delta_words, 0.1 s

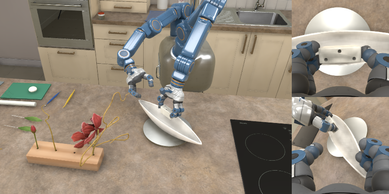R -6 727 1113, 49 37 -79, -78 60 -20, 60, tips 0 -42 116, 15 41 117, -15 40 117. L 107 750 982, -29 93 -24, -64 0 77, 65, tips 0 44 116, 15 -44 117, -16 -44 117. Camera 871, 0 57 82, 100 -1 0

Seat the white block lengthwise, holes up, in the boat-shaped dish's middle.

R right 0 open 1t500500500i500500500m500500500 L left 1 down 17 away 1 tipright 1 close 15t500491498i500508499m500506499
